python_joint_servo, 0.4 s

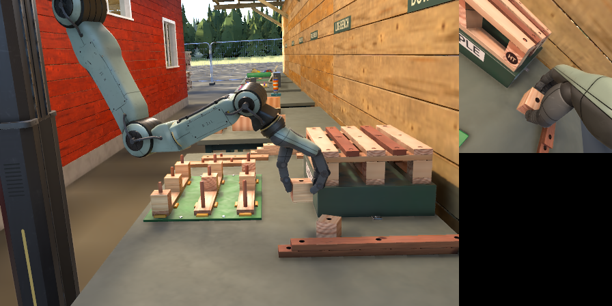R joints 31 21 93 15 -80 -24, 638 -259 124, 0 -1 -100, 100 -10 0, 44, tips 20 25 148, 27 88 150, 5 88 150, -16 81 145. Torso joints 717. Base. Camera 362 -1288 459, 9 97 -22, 99 -10 -5
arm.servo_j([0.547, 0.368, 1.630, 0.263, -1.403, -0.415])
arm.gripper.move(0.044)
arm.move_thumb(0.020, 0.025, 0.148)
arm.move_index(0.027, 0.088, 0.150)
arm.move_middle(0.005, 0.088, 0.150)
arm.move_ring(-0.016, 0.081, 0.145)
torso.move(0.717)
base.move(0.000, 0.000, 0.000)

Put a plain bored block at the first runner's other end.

arm.servo_j([0.545, 0.372, 1.622, 0.261, -1.398, -0.415])
arm.gripper.move(0.029)
arm.move_thumb(0.023, 0.059, 0.138)
arm.move_index(0.026, 0.066, 0.145)
arm.move_middle(0.005, 0.076, 0.147)
base.move(-0.079, 0.000, 0.001)
